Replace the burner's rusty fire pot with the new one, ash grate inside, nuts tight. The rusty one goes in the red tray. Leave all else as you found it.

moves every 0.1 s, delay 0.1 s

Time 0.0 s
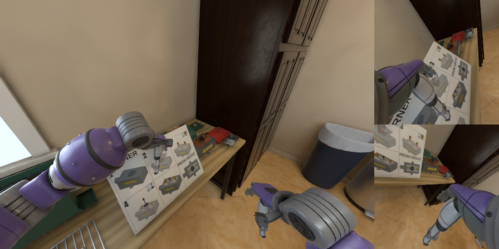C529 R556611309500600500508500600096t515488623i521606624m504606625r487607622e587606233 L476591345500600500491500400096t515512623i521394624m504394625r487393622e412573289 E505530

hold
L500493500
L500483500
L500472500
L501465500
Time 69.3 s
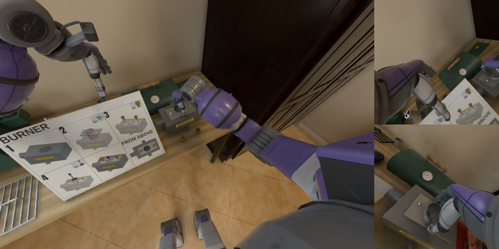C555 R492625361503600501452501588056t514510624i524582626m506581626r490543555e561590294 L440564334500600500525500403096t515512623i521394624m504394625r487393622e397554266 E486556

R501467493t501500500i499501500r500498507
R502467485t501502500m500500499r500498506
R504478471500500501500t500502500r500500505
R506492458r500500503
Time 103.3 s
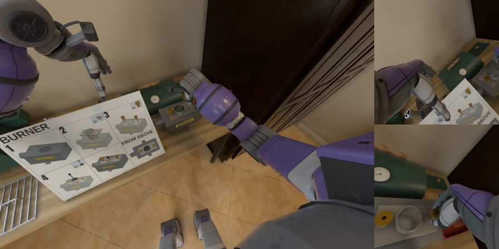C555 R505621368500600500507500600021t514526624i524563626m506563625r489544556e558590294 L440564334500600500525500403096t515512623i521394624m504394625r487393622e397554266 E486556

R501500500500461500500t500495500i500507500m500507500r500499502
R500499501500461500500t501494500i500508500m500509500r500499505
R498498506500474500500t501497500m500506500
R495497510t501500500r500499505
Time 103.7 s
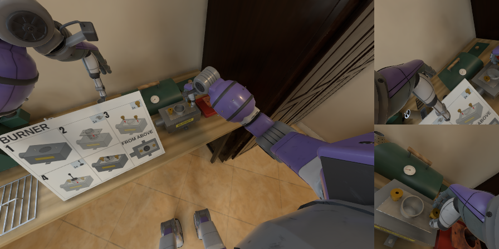C555 R505621368501600500457501590033t514522624i524570626m506570625r489543559e568587295 L440564334500600500525500403096t515512623i521394624m504394625r487393622e397554267 E486556

R492498506r501499504
R491498502500500501500r501499504
R490499503t501506499r500499503
R490499506t501508499r500499502
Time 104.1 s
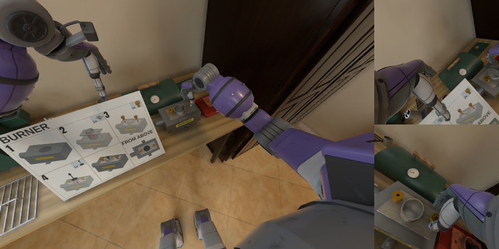C555 R502620370501600499453501588040t514516625i524572626m506571625r490541564e567585298 L440564334500600500525500403096t515512623i521394624m504394625r487393622e397554267 E486556

R492500510t502510499
R495499513t501513499
R502499514t499515498
R508500513t495513498
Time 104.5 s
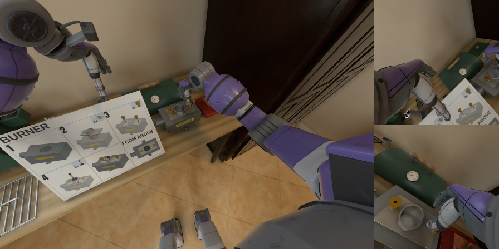C555 R499620374500600499453501588037t521519625i524572626m506571625r490540566e563584300 L440564334500600500525500403096t515512623i521394624m504394625r487393622e397554267 E486556

R513500510t492509498
R516501504t491502499
R514501497t492496500
R511502492t494492501
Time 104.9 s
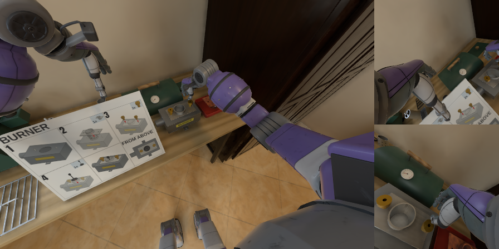C555 R504620376500600500453500588022t515534622i524572626m506571625r490540566e564583300 L440564334500600500525500403096t515512623i521394624m504394625r487393622e397554266 E486556

R506501490t497490502
R501501489t500489503
R497501489t502489503
R493501491t504490502
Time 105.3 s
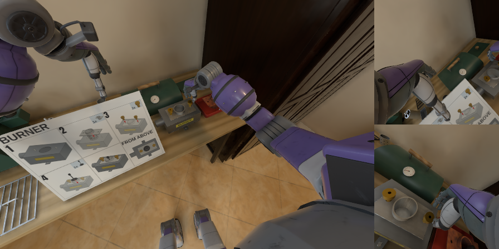C555 R506620373500600500453500588030t508526623i524572626m506571625r490540566e568584298 L440564334500600500525500403096t515512623i521394624m504394625r487393622e397554266 E486556

R491501494t507493501
R489500497t508497501
R488500500t509501501
R489499505t507505500
